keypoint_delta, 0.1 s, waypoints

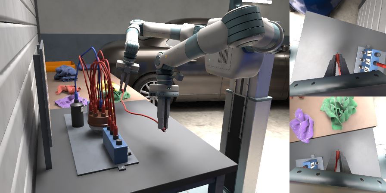R -126 351 1352, -22 96 16, 97 20 10, 14. L 80 375 865, -2 97 -25, -73 -19 -66, 14. Base. Camera 471, 1 28 96, 100 -2 0

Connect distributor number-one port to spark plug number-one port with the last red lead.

R511483478506503465479499456 L513476465478504528454500514 B500500500
